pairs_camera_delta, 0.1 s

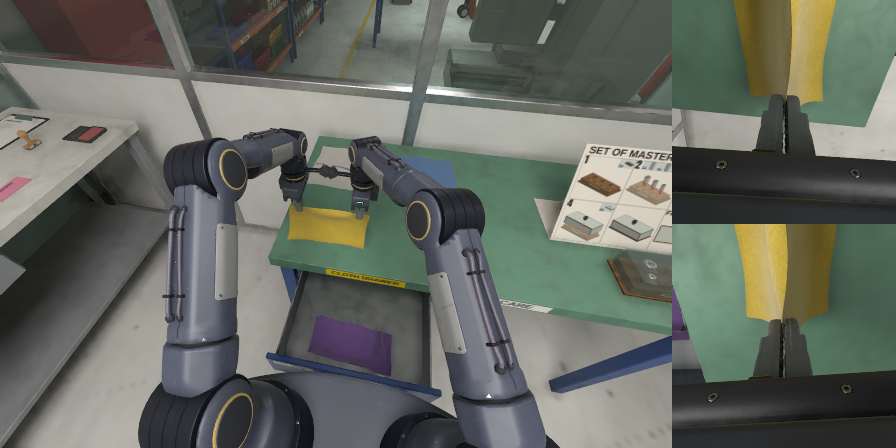R 72 -29 850, -1 65 76, 15 -75 64, 2. L -113 -54 869, 0 65 76, -16 75 -64, 2. Base. Head 10 50. Camera 1586, 0 -64 -77

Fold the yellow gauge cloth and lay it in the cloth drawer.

R: position x=+3 y=-8 z=-20 rotation rx=+0.0 ry=+0.2 rz=+0.2 grip=-2 | L: position x=+2 y=-8 z=-19 rotation rx=-0.1 ry=+0.0 rz=+0.0 grip=-2 | base forward=+0 left=+0 turn_left=+0.0
